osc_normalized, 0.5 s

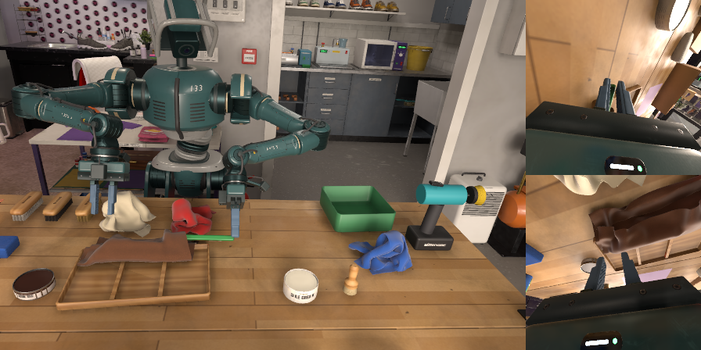R 558 -118 119, 42 -1 -91, 1 100 -1, 29. L 549 214 53, 65 4 -76, 76 5 65, 12. Base. Camera 1351 229 604, -90 5 -43, 3 100 6

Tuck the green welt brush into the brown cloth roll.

[0.000, 0.000, 0.000, 0.000, 0.000, 0.000, 0.48, 0.014, -0.131, -0.024, 0.043, -0.023, 0.026, 0.87, 0.000, 0.000, 0.000]
